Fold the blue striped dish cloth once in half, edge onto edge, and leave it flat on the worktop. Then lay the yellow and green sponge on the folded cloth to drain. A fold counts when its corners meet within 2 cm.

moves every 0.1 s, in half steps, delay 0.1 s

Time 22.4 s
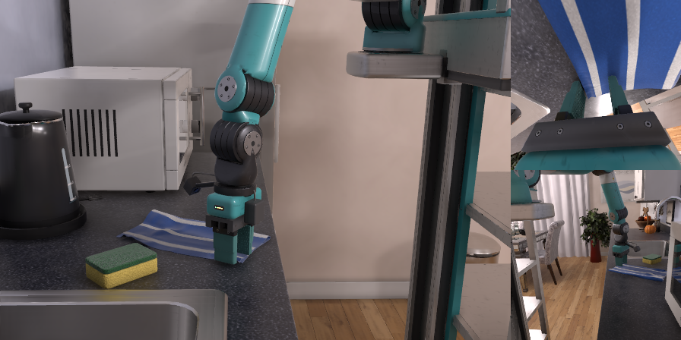C514 R491592457498600497546503589040e511469479

R494442506504500498500
R496450505504500498500
R496464502
R499482503502500499500
hold
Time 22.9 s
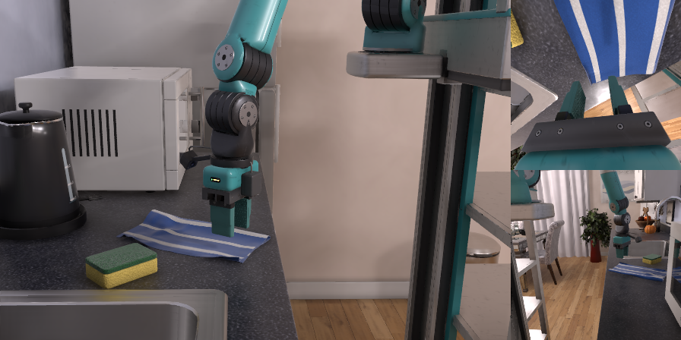C514 R490580458499600500546501589040e512459481

hold
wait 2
R482502505500500500482
R460502515
R429504528502500499500
R402508538
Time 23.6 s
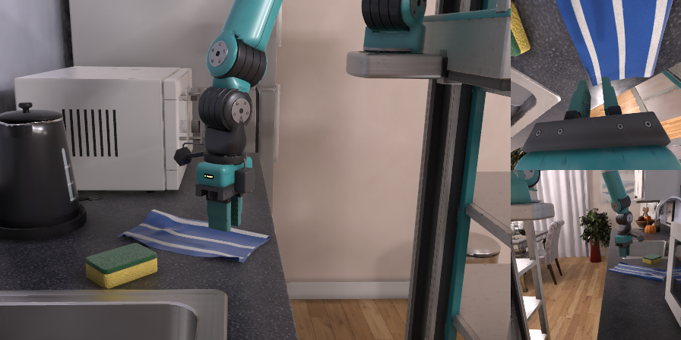C514 R486580460500600500546500589022e510459483

R387510544502500499500
R385508545502500499500
R386508542502498499500
R387510544502498499500
R397512541
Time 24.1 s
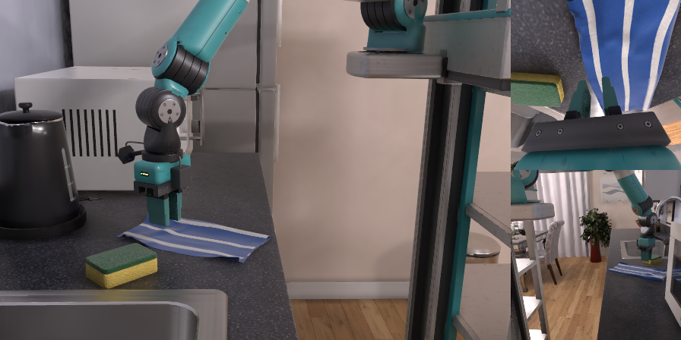C514 R457582471501600502546498589022e497470495

R417518532503500501500
R449534519
R479546507
R496542500
R499530498
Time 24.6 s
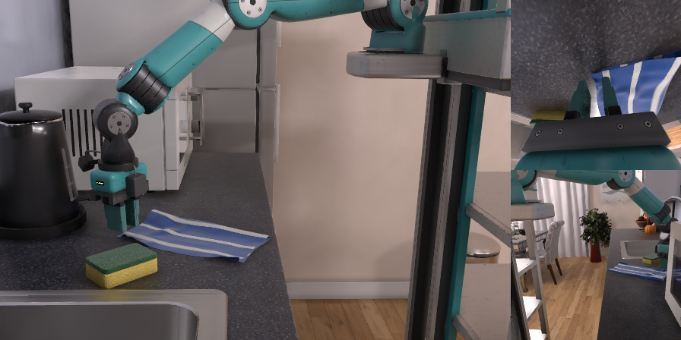C514 R439589478502600503545496589022e492489502

R500516500
R501506502500500500490
R503500505
R505500509500500500484
R506502511
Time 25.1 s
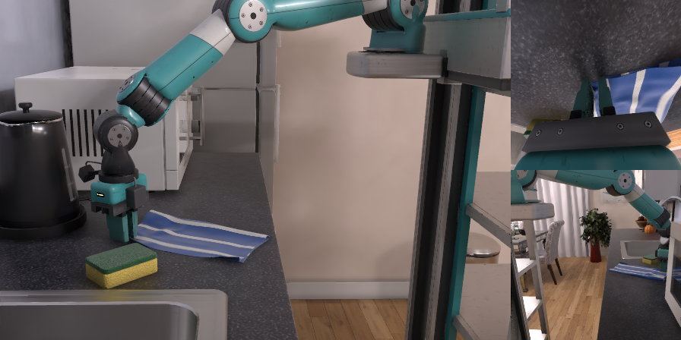C514 R439593478502600503545496589012e492493503

R505502509
R506500506
R502496504
R502484504496500502500
R504474507495500503500
